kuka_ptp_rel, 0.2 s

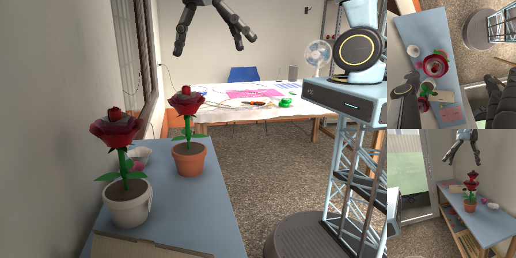R joints 45 11 55 112 -8 65 -147, 571 45 1185, -5 2 -100, -94 34 5, 152, tips 0 -88 178, 30 125 157, 0 89 179, -30 123 159. Torso joints 510. Camera 721 787 1213, -13 -93 -34, -99 15 -4

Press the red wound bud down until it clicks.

PTP_REL {A1 0.12, A2 -0.41, A3 0.01, A4 0.25, A5 0.35, A6 -0.02, A7 -0.23}
SET_ring({ring_x 0.0, ring_y 1.5, ring_z -1.1})
